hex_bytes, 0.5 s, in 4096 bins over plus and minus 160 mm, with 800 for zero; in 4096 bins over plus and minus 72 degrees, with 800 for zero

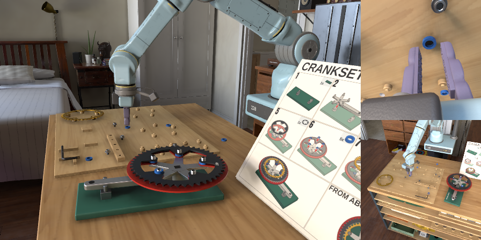R -172 290 951, -1 100 0, -10 0 99, 22. Base. Camera 1156, 0 29 96, 100 -1 0

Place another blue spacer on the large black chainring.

801813896800800800D53800800800
